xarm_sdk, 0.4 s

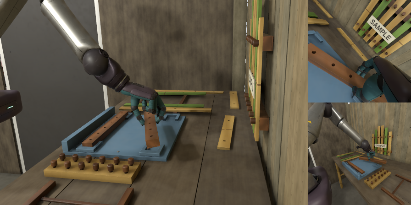R 600 151 86, 14 5 -99, 95 29 15, 28, tips 15 24 124, 23 67 125, 6 67 125, -11 42 56, -22 42 51. Base. Camera 821 -650 362, -24 94 -26, 97 23 -5
arm.set_servo_cartesian([600.0, 151.1, 86.2, 171.6, -0.1, 107.2])
arm.set_gripper_position(249)
arm.move_thumb(15.1, 24.3, 124.2)
arm.move_index(23.3, 67.4, 125.4)
arm.move_middle(5.9, 67.4, 124.9)
arm.move_ring(-10.5, 42.3, 56.0)
arm.move_little(-21.9, 41.8, 50.5)
base.move(0.0, 0.0, 0.0)

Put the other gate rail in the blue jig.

arm.set_servo_cartesian([617.3, 230.2, 80.9, 169.5, 0.2, 91.4])
arm.set_gripper_position(117)
arm.move_thumb(18.2, 54.3, 113.9)
arm.move_index(21.6, 52.2, 121.0)
arm.move_middle(5.4, 53.3, 118.9)
arm.move_ring(-10.7, 42.5, 55.8)
arm.move_little(-21.5, 41.8, 50.5)
base.move(-0.1, 0.2, 0.0)
